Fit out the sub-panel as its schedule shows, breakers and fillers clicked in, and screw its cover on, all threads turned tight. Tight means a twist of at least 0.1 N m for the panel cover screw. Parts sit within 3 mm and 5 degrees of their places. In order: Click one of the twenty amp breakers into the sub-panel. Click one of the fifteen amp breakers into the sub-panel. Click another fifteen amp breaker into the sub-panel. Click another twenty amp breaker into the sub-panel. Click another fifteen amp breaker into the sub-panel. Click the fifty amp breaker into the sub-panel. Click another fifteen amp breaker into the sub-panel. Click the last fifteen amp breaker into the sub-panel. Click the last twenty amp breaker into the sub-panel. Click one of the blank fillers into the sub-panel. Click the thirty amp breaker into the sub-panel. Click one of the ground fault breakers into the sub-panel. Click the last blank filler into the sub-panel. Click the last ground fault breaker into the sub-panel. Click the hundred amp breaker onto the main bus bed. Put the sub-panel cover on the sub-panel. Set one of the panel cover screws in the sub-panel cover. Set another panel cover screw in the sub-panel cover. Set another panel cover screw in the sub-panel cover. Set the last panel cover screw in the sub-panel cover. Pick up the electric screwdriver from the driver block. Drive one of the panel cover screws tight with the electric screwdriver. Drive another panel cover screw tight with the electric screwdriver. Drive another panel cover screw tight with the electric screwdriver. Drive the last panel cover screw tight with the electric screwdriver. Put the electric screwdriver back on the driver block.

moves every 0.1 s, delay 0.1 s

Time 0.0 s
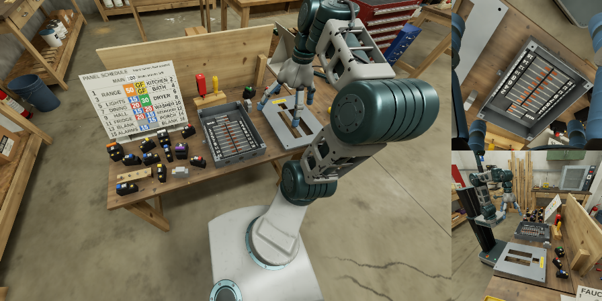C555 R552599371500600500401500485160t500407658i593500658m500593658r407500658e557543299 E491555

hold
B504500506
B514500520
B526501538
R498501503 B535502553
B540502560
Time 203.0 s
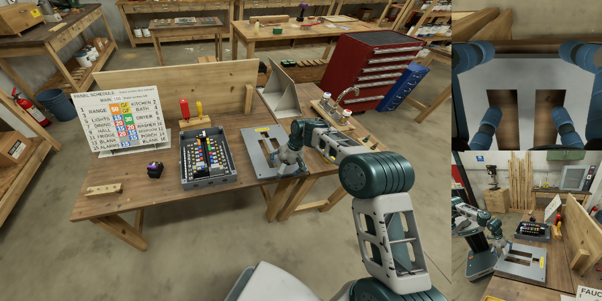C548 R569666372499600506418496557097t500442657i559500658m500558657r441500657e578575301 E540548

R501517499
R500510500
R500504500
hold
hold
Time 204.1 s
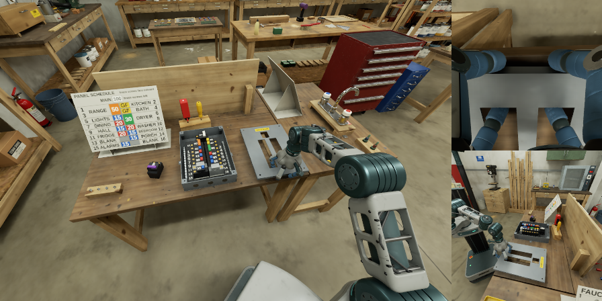C548 R569673372499600506418496557069t500457658i544500658m500545658r455500658e578578303 E540548

Rt500518493i471500489m500470489r530500489
Rt500529488i457500479m500456479r544500480
Rr541500480
Rm500460480
Rr539500481
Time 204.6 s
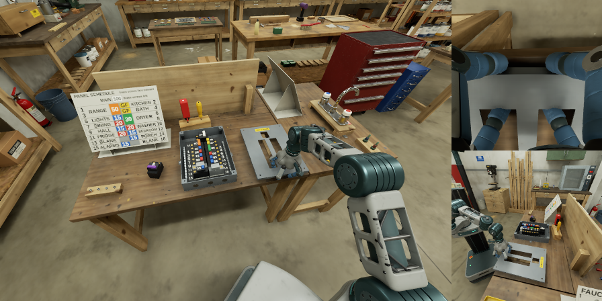C548 R569674371499600504418497557062t500459656i541500657m500540657r459500657e578578303 E540548

Rt500526490
hold
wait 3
R499495501
hold
R500496501
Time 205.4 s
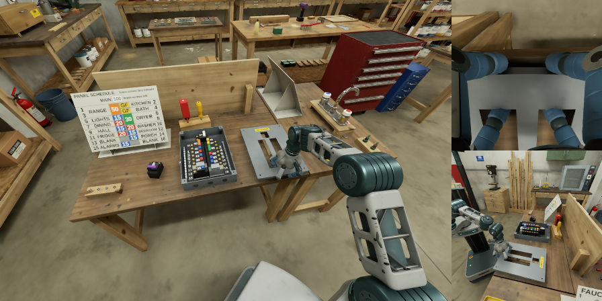C548 R569673371499600504418497557062t500459656i541500657m500540657r460500656e577578304 E540548

hold
hold
hold
R500486500
R500474500
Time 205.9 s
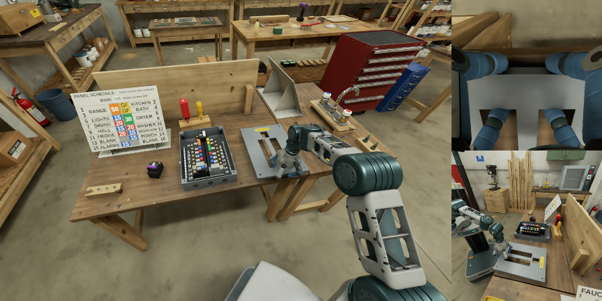C548 R569673371499600503418497557062t500459656i541500657m500540657r460500657e577578304 E540548

R500468501i460499480r539499481
R500465501i460499480r540499480
R500466501i460499480r540499480
R500470500i460498481r540498480
R500482501i460498481m501460480r540498480
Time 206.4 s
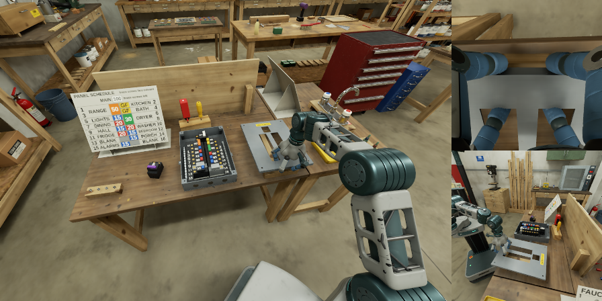C548 R569659371500600502418498557062t500459656i541500656m500541657r459500657e577573301 E540548

Ri460498481m501460480r540498480
Ri460498481m501460480r540498480
R500497500i460498481m501460480r540498480
R500496500506500501500i460498481m501460480r540498480
Ri460498481m501460480r540498480
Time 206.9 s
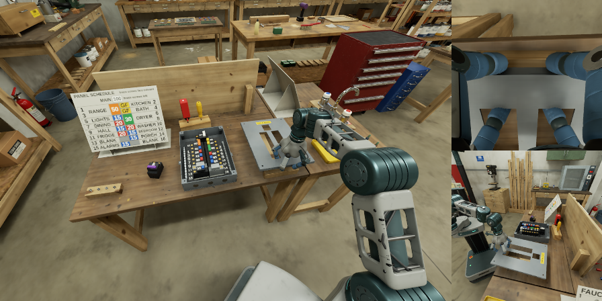C548 R569655371500600502418499557062t500459656i541500656m500541657r459500657e577571301 E540548

Ri460498481m501460480r540498480
Ri460498481m501460480r540498480
Ri460498481m501460480r540498480
R500497501i460498481m501460480r540498480
R500498501i460498481m501460480r540498480
R501499501t500525491i460498482m501460480r540498480
Ri460498482m501460480r540498480
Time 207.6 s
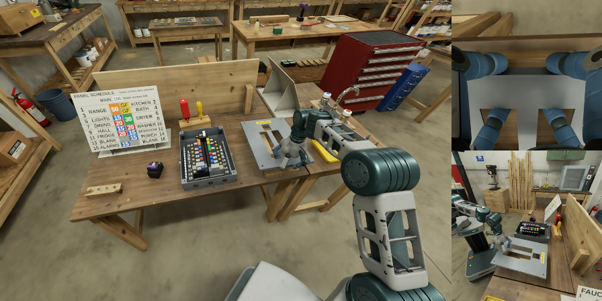C548 R569655372499600503418498557062t500459656i541500656m500541657r459500657e577571300 E540548

Ri460498482m501460480r540498480
R500496500506500501500i460498482m501460480r540498480
Ri460498482m501460480r540498480
R494493500506500501500i460497481m501460479r540497479
R484487499i460497482m501460480r540497480e496498494
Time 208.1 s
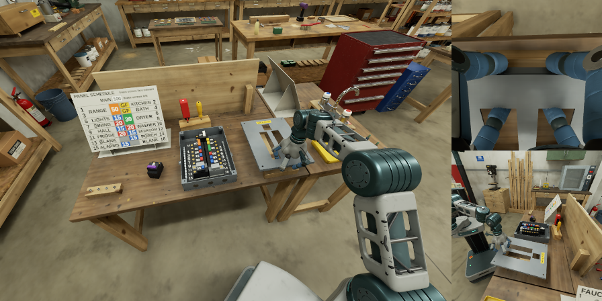C548 R569656371499600504418497557063t500459656i541500656m500541657r459500657e578571300 E540548

R471483498i460497482m501460480r540497480e489498497
R461484496504499501500i460497482m501460480r540497480e483495499
R454487495504499501500i460497482m501460480r540497480e479494500
R452489494503499500500i460497482m501460480r540497480e476495501
R453488494i460497481m501460479r540497479e476497501
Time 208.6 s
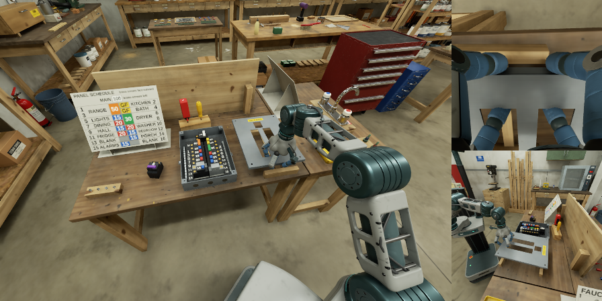C548 R556650370499600503418498557062t500459656i541500656m500541657r459500657e570570299 E540548

R453488495504500501500i460497481m501460479r540497479e476498503
R452488495503499501500i460497482m501460480r540497480e475499504
R453488495i460497482m501460480r540497480e474499505
R453488495503499501500i460497482m501460480r540497480e474499504
R453487495i460497481m501460479r540497479e474499504
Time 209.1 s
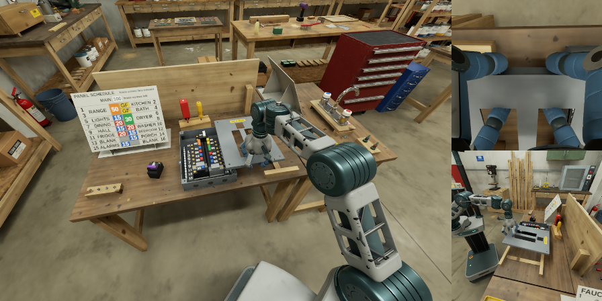C548 R528646367501600499417501556063t500459656i541500656m500541657r459500657e557571302 E540548

R452488495504500502500i460497482m501460480r540497480e473499504
R452489494503500502500i460497482m501460480r540497480e471499506
R452489495503499501500i460497482m501460480r540497480e470502505
R452487495i460497482m501460480r540497479e470501507
R452489494504499502500i460497482m501460480r540497479e469499506
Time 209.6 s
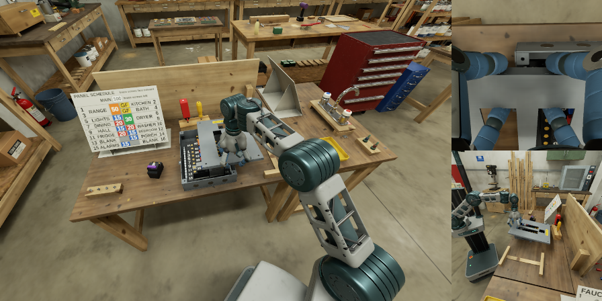C548 R504642364502600496417504556063t500459656i541500656m500541657r459500657e542574306 E540548

R453492494503500502500i460497482m501460480r540497479e467497506
R458498496i460497482m501460480r540497479e467499503
R469505497504500502500i460497482m501460480r540497479e474504500
R481510498i460497482m501460480r540497479e484509499
R491514500i460497482m501460480r540497479e492509499
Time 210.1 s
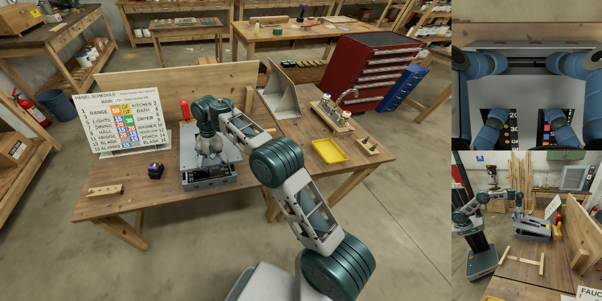C548 R482642362503600494416506555062t500459656i541500656m500541657r459500657e527576310 E540548

R495513501i460497482m501460480r540497479e496506498
R497506500504500502500i460497482m501460480r540497479e498503498
Ri460496482m501460480r540497479e499499498
Ri460496482m501460480r540497479
R499495501506500502500i460496482m501460480r540496479
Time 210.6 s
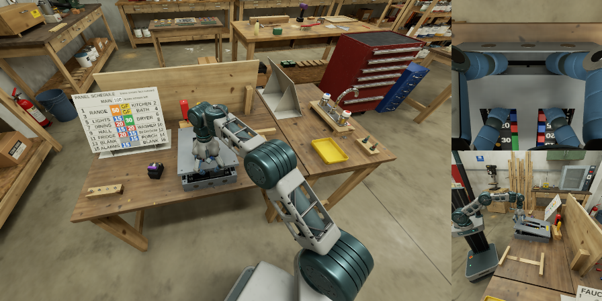C548 R479648362502600493417506555063t500459656i541500656m500541657r459500657e525579311 E540548

Ri460496482m501460480r540496479
Ri460496482m501460480r540496479
R498498500i460496482m501460480r540496479
R498503500505500502500i460496482m501460480r540496479
R499507500i460496482m501460480r540496479
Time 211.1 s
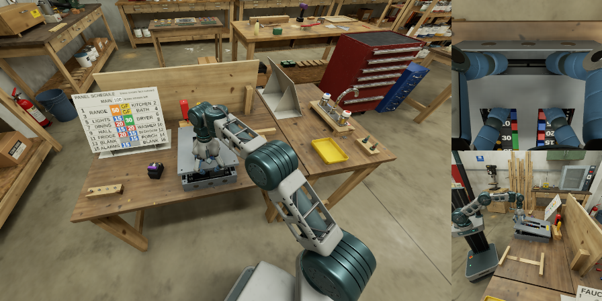C548 R480648362502600494416504555063t500459656i541500656m500541657r459500657e525579311 E540548

R499508500i460496482m501460480r540496479
R498506500505500501500i460496482m501460480r540496479
R498505500i460496482m501460480r540496479
R499504500i460496482m501460480r540496479
R500503500i460496482m501460480r540496479
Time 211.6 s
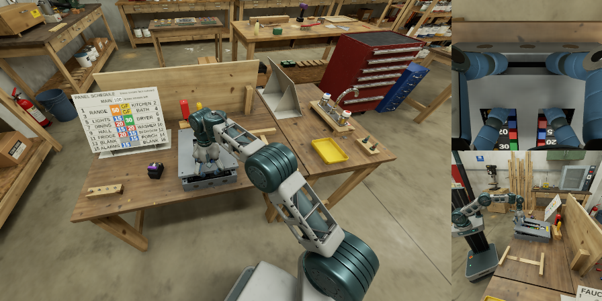C548 R479653362502600495416504555063t500459656i541500656m500541657r459500657e525581310 E540548

R499502498i460496482m501460480r541496479
Ri460496482m501460480r541496479
R499497500503501501500i461496482m501460480r540496479
Ri461496482m501460480r540496479
Ri460496482m501460480r540496479
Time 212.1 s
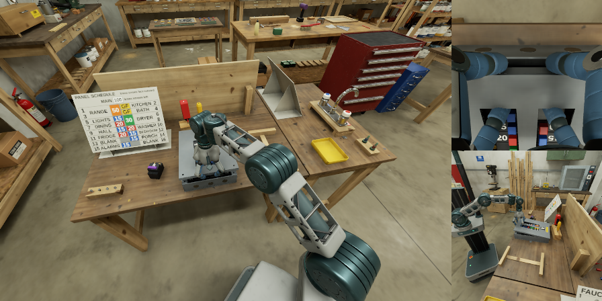C548 R479655361502600495416504555062t500459656i541500656m500541657r459500657e525581310 E540548

Ri460496482m501461480r540496479
Ri461496482m501461480r540496479
Ri461496482m501461480r540496479
R499499501499500500500t500513497i479498494m501479493r522498492
R499498501497500500500t500499500i500500501m500500501r499500500
R498497501498500500500t500501500i499500500m500499500r501500500
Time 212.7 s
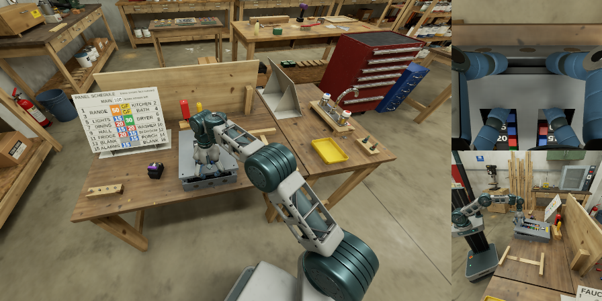C548 R479655361502600493416506555063t500459656i541500656m500541657r459500657e525582312 E540548

Rt500502499i498500499m500499500r501500500
Ri498500499m500498499
hold
Rt500502500i494500499m500493498r506500499
Rt500507499i486500497m500485496r514500497
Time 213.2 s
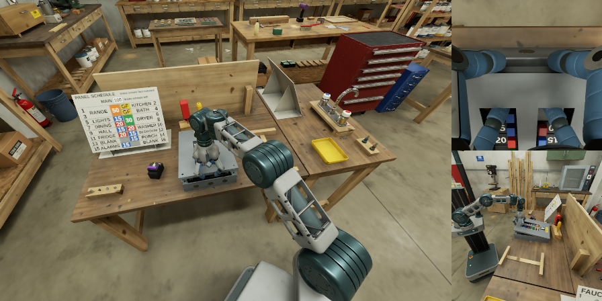C548 R479655361502600490417507555067t500457656i544500657m500543658r457500657e524581313 E540548

Rt500513497i477500493m500477493r522500493
Rt500514497i477500493m500477493r522500493
R500499500501500500500t500511497i480500494m500481494r517500494
R500499500503500500500t500508498i485500496m500486496r513500496
R500500501505500501500t500505499i489500497m500491497r509500497
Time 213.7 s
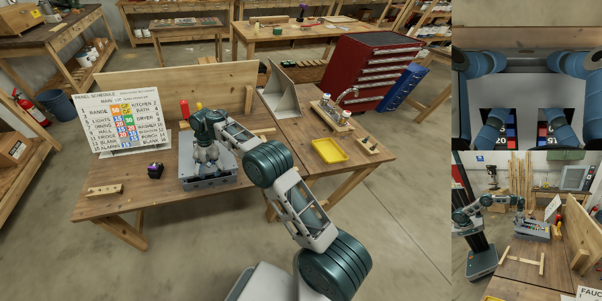C548 R479655361502600490417507555064t500457656i543500657m500540657r459500657e524581313 E540548

R499500502505500501500t500503499i492500498m500493498r506500498e505507491
R499500503506500501500t500503500
R499501504507500502500t500505500i489499498m501490498r509499498
R499501506507500502500t500509498i484499496m501486496r514499496
R499501507507500502500t500510498i483499496m501484496r515499496
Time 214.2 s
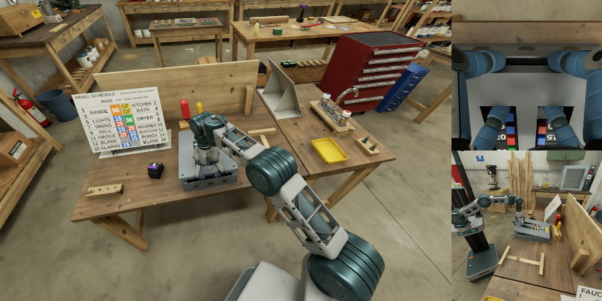C548 R479656362500600498416501555067t500456657i544500657m500542658r458500657e526584310 E540548

R498501507508500502500i484499496m501485496r514499496
R499501507509500502500t500509498
R499501506509500502500t500508498i485500496m500486495r513500496
R499501506510501502500i486500497m500486496r512500497
R499502506511501503500t500509498i484500496m500485495r514500496
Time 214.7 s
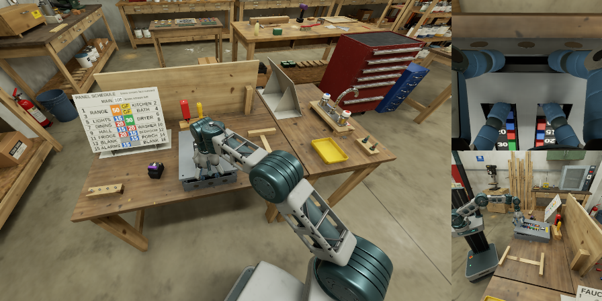C548 R479657362499600508416494554067t500455657i545500657m500542658r458500657e527582305 E540548

R499502505511500503500t500512498i480500495m500481494r518500495
R500502506511500503500t500514497i478500494m500479493r520500494
R500502506511500502500
R499502506511501502500t500512497i480500495m500483495r513500496
R500503506511501502500t500509498i485500497m500492498r506500498
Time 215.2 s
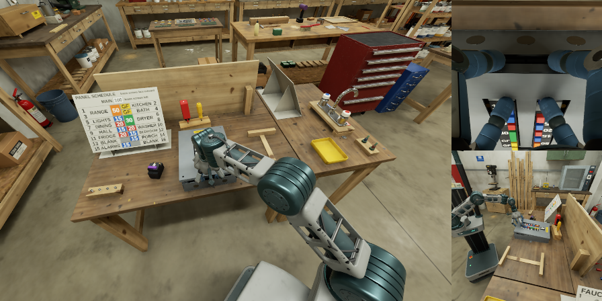C548 R479658361495597525416482552061t500456657i544500657m500536656r465500656e531579297 E540548

R500502505511501503500t500506499i489500498m500496499r503500499
R500502505512500503500t500504499i491500498m500498499r500500499
R500503505512500503500t500503500i493500499m500499500r499500500e505503485
R500503504512501503500t500502500i495500499m500501500r496500501
R501504504511501503500i496500500m500503501r496500501
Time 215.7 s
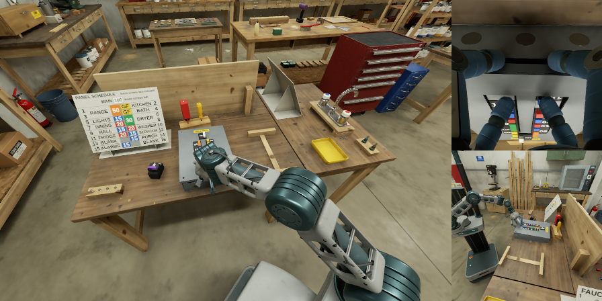C548 R479660360491591540417471548061t500455657i544500657m500535656r464500656e534578289 E540548

R501504503511501502500t500502500m500503501r496500501
R501504502511501502500i496500500
R501506502510501502500t500503500i495500500m500500499r499500500
R501507502509501502500i495500499m500500499r501500499
R501506501508500502500
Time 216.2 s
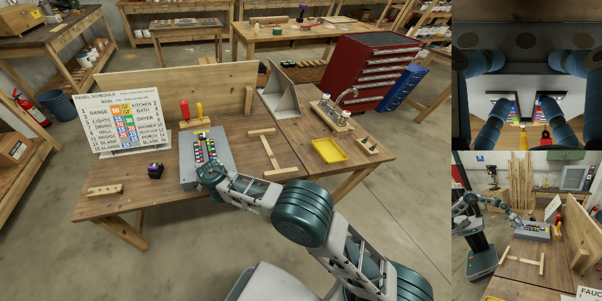C548 R479662359489583555419461543063t500455657i545500658m500537657r460500657e535578282 E540548

R501507501507500502500i494500499
R501506500506500501500t500503499i493500499m500499500r501500500
R501507501504501501500t500503499m500498500r501500500
R502506501503501500500m500499500
R503504498t500501500i497500500r499500500
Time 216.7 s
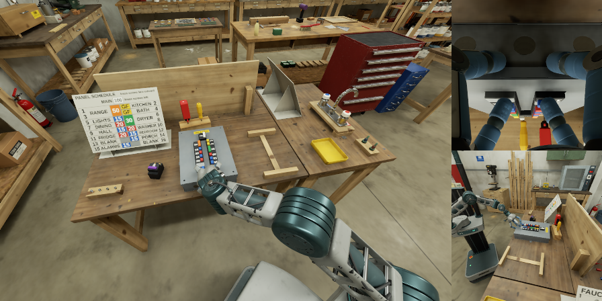C548 R479664358486577562420455539060t500457657i542500657m500536656r462500656e535579278 E540548

R503503495i498500500m500502501r498500501
R502502495t500499501i499500500m500503501
Ri502500501m500507501r495500501
hold
hold
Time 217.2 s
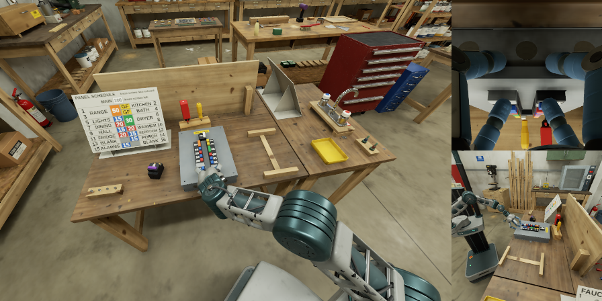C548 R480664357487577563420455539065t500456657i541500657m500541657r459500657e535579276 E540548

hold
Ri501500500
hold
R500501499
hold
R500500499
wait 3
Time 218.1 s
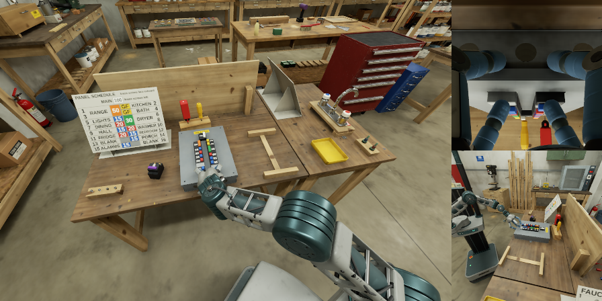C548 R480665356487577563420455539068t500456657i543500658m500543657r457500657e535579276 E540548

R500488501494500499500e505498504
R500476502488500498500
R499466504483500497500
R499462504481500496500
R499467503483500496500
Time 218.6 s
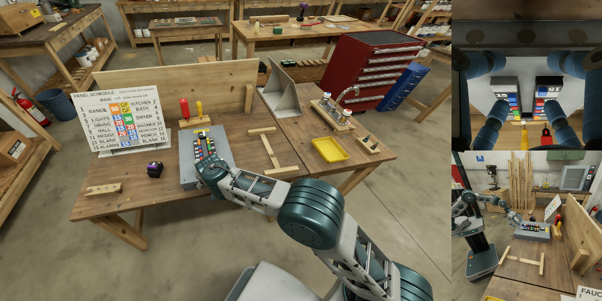C548 R480655356489585551419463545068t500456657i543500658m500543657r457500657e537574280 E540548

R499474503487500497500
R499485502492500499500
hold
R501499500
hold
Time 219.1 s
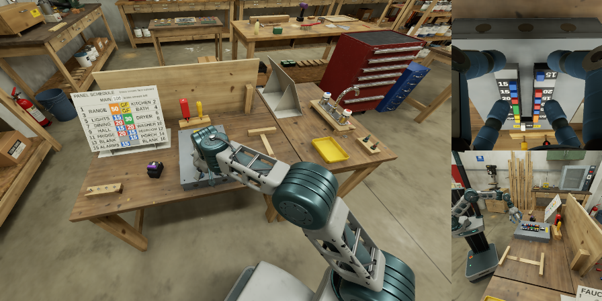C548 R480644357493594533417476551068t500456657i543500658m500543657r457500657e535571287 E540548

hold
B500500503
B500500510
B500500521
R499500499 B499500533
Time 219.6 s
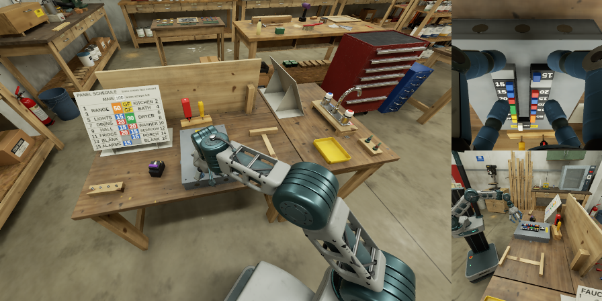C548 R480644357493594534418475551068t500456657i543500658m500543657r457500657e536571287 E540548

B499500543
R498500499 B499500552
B498500559
B497500565
B497500572
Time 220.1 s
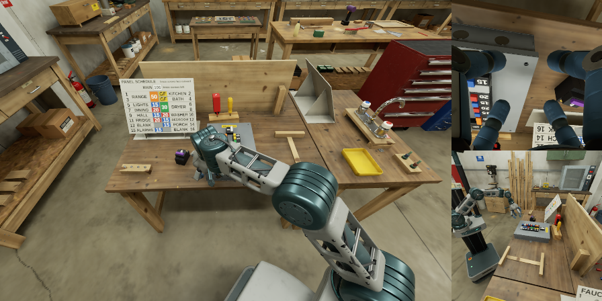C548 R479644357493594533418475551068t500456657i543500658m500543657r457500657e537571287 E540548

B497500577
R499500500500499499500 B497500579
B497500580
B496500580
B496500578
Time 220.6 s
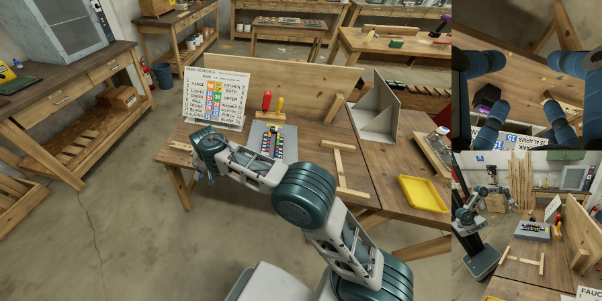C548 R479644357493594533417476550068t500456657i543500658m500543657r457500657e537571287 E540548

R501499499 B497500574
B497500569
B497500562
R501500500 B497500554
B498500545
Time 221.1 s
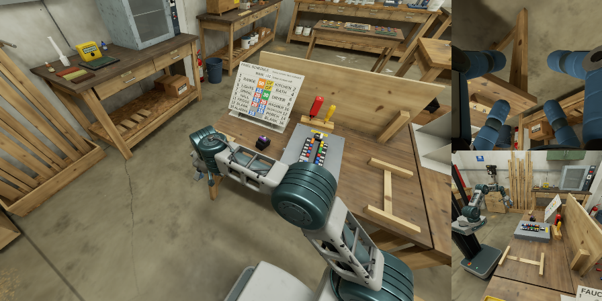C548 R479644357493594533417476550068t500456657i543500658m500543657r457500657e537571287 E540548

B498501535
B498501525
R501500500 B499501514
R502500501500501501500 B501501507
B508501509
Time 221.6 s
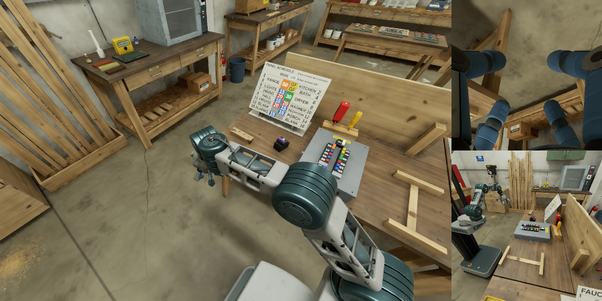C548 R479644357493594534417476550068t500456657i543500658m500543657r457500657e535571287 E540548

R501499500500500500500 B519501521
R499500500 B531501532
B541502539
R501500501 B550502549
B556503558
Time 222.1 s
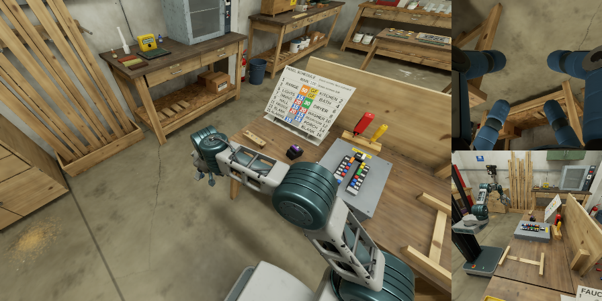C548 R480644357493594534417476551068t500456657i543500658m500543657r457500657e535571285 E540548

R499500500 B560503564
B561503567
R499500500 B561503567
B558503565
B553502560
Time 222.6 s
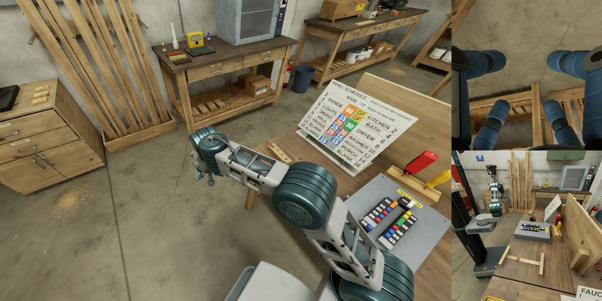C548 R479644357493594534417476551068t500456657i543500658m500543657r457500657e535571287 E540548

B545502551
B536501542
R500500499 B526500529
R501500499 B515500515
R502499500
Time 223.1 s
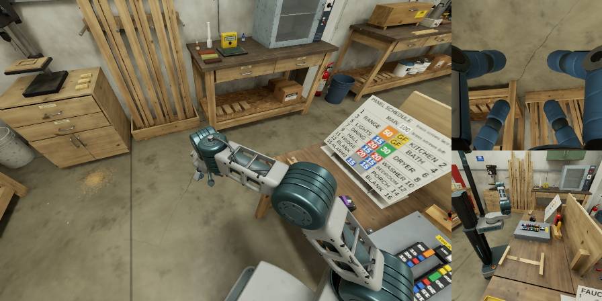C548 R479644357493594533417476551068t500456657i543500658m500543657r457500657e535571286 E540548

hold
hold
hold
hold
hold
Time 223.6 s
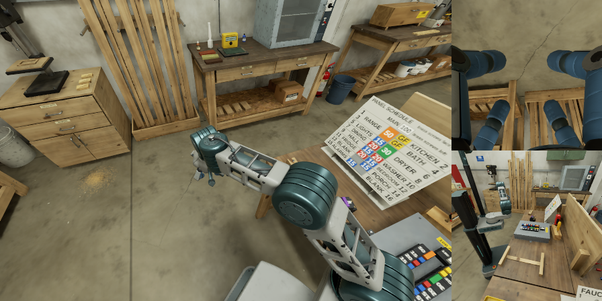C548 R480644357493594534417476551068t500456657i543500658m500543657r457500657e535571287 E540548

hold
hold
hold
E496500
E479499
E452497
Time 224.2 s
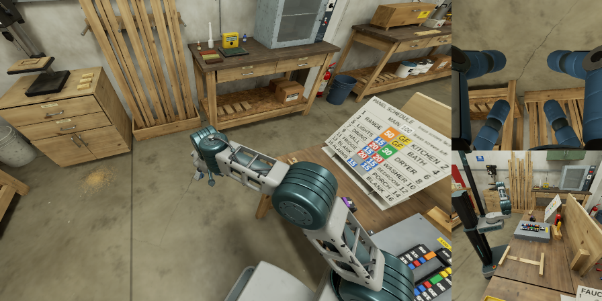C548 R479644357493594534417476550068t500456657i543500658m500543657r457500657e535571287 E540548

E420494
E390492
E367490
E352490
E347489
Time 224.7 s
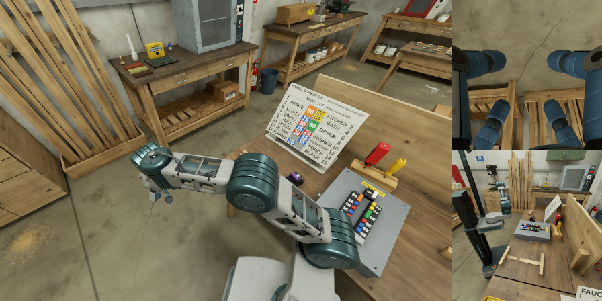C546 R427645336479594527403476510068t500456657i543500658m500543657r457500657e507572297 E515547

E352490
E368491
E392492
E424494
E457497
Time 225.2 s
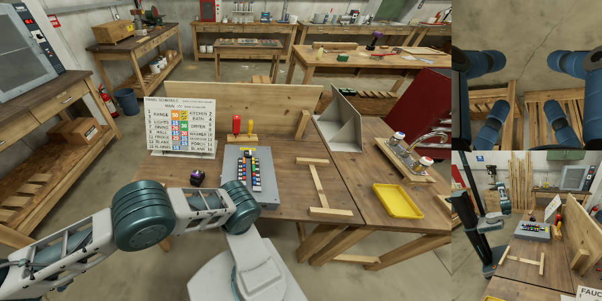C543 R372646256466594505423476440068t500456657i543500658m500543657r457500657e457573284 E471544

hold
hold
hold
hold
hold
hold
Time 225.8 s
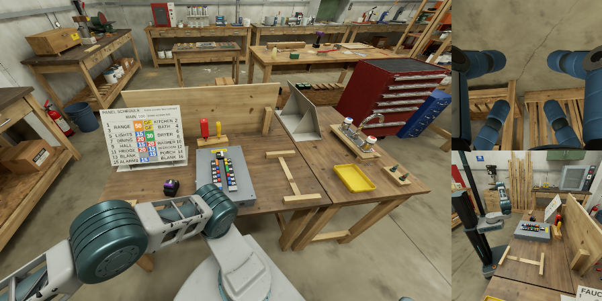C542 R369646237466594500433476430068t500456657i543500658m500543657r457500657e449573277 E462543

Rt500499500i502500500r498500501
Rt500490503i513500502m500510503r484500503
Rt500473504i540500502m500527504r458500502
Rt500460501i568500487m500542501r440500492
Rt500463497i557500485m500540498r444500484
Rt500477496i536500484m500526496r458500479
Ri517500489r480500488
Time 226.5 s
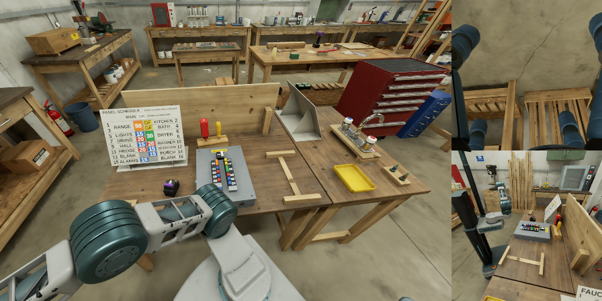C542 R369646237466594500433476430145t500416660i602500653m500581661r401500654e449573277 E462543

Ri510500492r490500493
Ri508500494r494500495
R500496502500501500500t500508500i506500495m500492500
R500486508499503499500t500512500m500488500r497500497
R499482518498508498500t500511500m500489500
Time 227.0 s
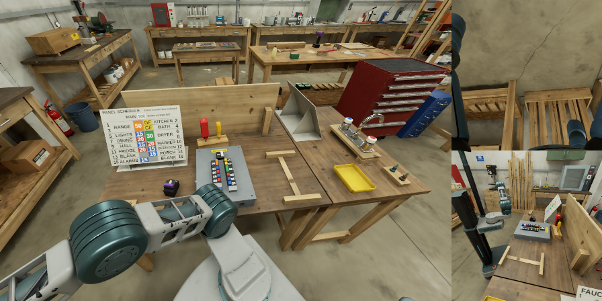C542 R369645237466594501433476430160t500409658i622500639m500591658r377500639e449573277 E462543

R497493536497516497500t500510499m500490499
R495507550496523496500t500510499m500490499
R495515557495526495500t500511500m500489500
R495516558495527496500t500512500m500488500
R496516558495527496500t500512500m500488500
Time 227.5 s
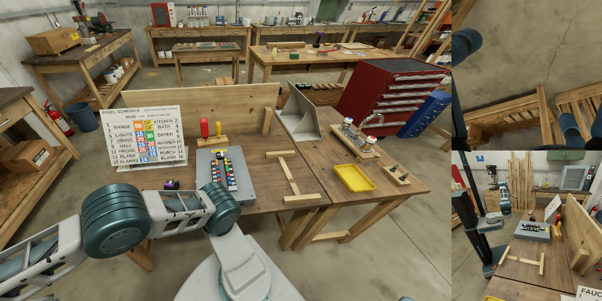C542 R368643254471596504416476451129t500427657i624500638m500575657r376500638e449571286 E462543

R496517558495527496500t500511500m500488500
R495517559495527496500t500512500m500488500e493512527
R495517558495527496500t500512500m500488500e493514527
R495516558495527496500t500512499m500488500e490513527
R495516558495527496500t500512488m500488494e489513528
